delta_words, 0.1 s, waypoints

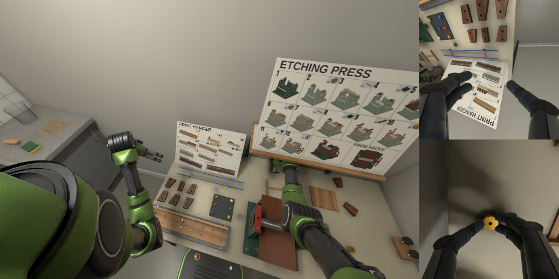R 407 897 501, 0 100 0, 0 0 -100, 16, tips 0 -17 144, 12 17 146, -12 16 146. L -277 659 435, 47 86 20, -82 33 47, 60, tips 0 39 145, 12 -38 146, -12 -37 146. Base. Camera 1775, 0 77 64, 100 0 0

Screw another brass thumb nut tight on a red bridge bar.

R left 4 up 6 near 8 tipaway 6 ccw 1 tipright 2 close 14t500511496i500489497m500490497 L right 0 tipaway 0 open 1t500500500i500500500m500500500 B500500500
